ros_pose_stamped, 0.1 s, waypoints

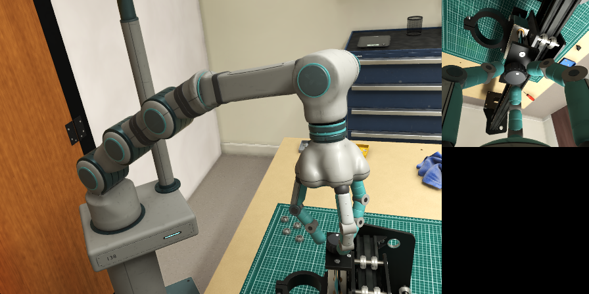R 688 336 354, 21 -7 -97, 73 67 11, 41, tips 0 -30 178, 26 15 178, -26 15 178. Camera 1172 -14 858, -84 28 -46, 38 91 -14
pose: {position: {x: 0.6878, y: 0.3359, z: 0.3538}, orientation: {x: 0.406, y: 0.907, z: 0.012, w: 0.111}}
gripper: {position: 0.0411}
thumb: {thumb_x: 0.0000, thumb_y: -0.0304, thumb_z: 0.1783}
index: {index_x: 0.0264, index_y: 0.0152, index_z: 0.1780}
middle: {middle_x: -0.0262, middle_y: 0.0151, middle_z: 0.1780}

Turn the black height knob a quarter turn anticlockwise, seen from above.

pose: {position: {x: 0.6883, y: 0.3352, z: 0.3517}, orientation: {x: 0.406, y: 0.907, z: 0.012, w: 0.111}}
gripper: {position: 0.0437}
thumb: {thumb_x: 0.0000, thumb_y: -0.0313, thumb_z: 0.1789}
index: {index_x: 0.0277, index_y: 0.0158, index_z: 0.1786}
middle: {middle_x: -0.0275, middle_y: 0.0157, middle_z: 0.1786}
